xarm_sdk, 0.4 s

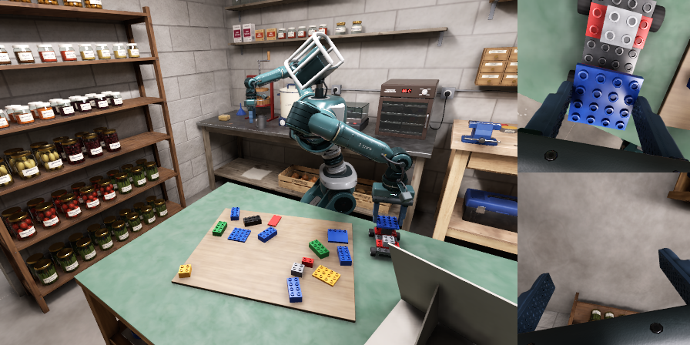R 396 -309 218, 0 0 -100, 0 100 0, 110. L -159 539 82, 0 0 -100, 98 -18 0, 63. Base. Camera 136 1304 597, 13 -90 -41, -99 -13 -5
right.set_servo_cartesian([396.1, -308.5, 218.3, 180.0, 0.0, -180.0])
right.set_gripper_position(850)
left.set_servo_cartesian([-159.3, 538.6, 82.3, -179.9, 0.0, 79.7])
left.set_gripper_position(485)
base.move(0.0, 0.0, 0.0)

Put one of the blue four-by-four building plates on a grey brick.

left.set_servo_cartesian([-159.1, 543.0, 76.9, -180.3, 0.3, 79.7])
left.set_gripper_position(410)
